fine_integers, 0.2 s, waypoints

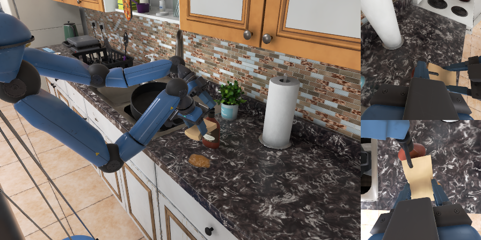R 617 -275 134, 46 8 -89, 16 -99 0, 55. L 715 -247 197, 23 -75 -62, -96 -28 -2, 0. Camera 28 -995 682, 51 72 -48, 81 -59 -3
61654,-27513,13446,-30043,-2460,-7343,5515,71521,-24659,19722,19502,-14741,9637,0

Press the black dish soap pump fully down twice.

62052,-27628,13194,-30044,-2451,-7279,5400,71492,-24565,17331,19793,-14859,9089,4
